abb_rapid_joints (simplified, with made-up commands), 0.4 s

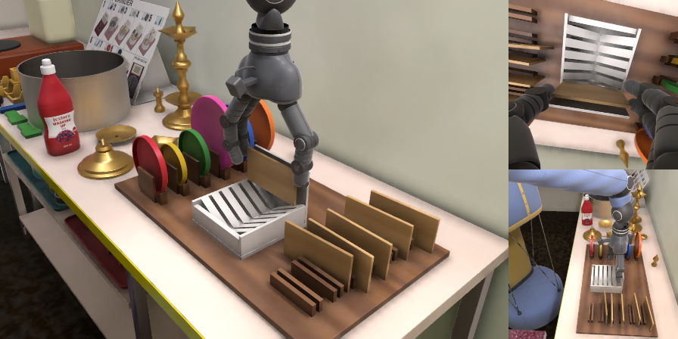R joints 113 15 -118 104 -64 16 50, 726 16 118, 0 -1 -100, -59 81 0, 106, tips 0 -69 177, 15 53 178, -15 65 178. Torso joints 557. Camera 580 -655 471, 16 87 -47, 98 -18 0
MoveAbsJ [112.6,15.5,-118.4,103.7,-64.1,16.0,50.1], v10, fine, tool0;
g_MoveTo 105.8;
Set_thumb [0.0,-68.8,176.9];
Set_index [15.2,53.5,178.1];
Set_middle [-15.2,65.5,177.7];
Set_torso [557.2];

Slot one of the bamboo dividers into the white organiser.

MoveAbsJ [111.6,15.4,-118.7,103.6,-63.7,15.0,50.1], v40, fine, tool0;
g_MoveTo 90.3;
Set_thumb [0.0,-60.8,176.9];
Set_index [15.2,52.6,178.1];
Set_middle [-15.2,54.5,177.7];
